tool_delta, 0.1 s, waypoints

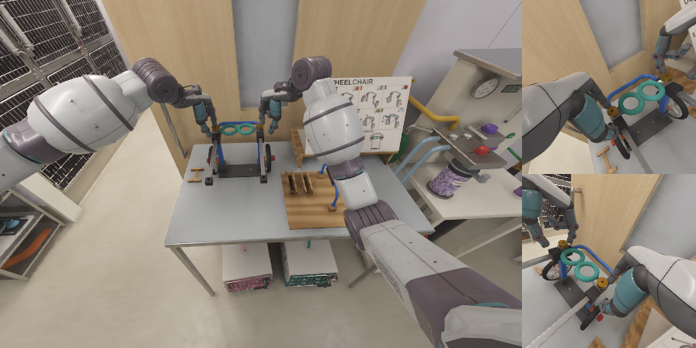R 21 407 637, -19 98 -7, -47 -3 88, 26, tips 21 24 153, 22 87 154, 9 54 93. L -188 407 620, 20 98 1, -13 3 -99, 28, tips 21 -24 153, 22 -92 155, 8 -54 93. Head -3 47. Camera 1535, 0 73 68, 100 0 0

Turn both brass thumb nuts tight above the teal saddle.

R517511504500499500502t500500500i499503500m500500500 L480507496500501500501t500500500i500500500m500500500 E503498
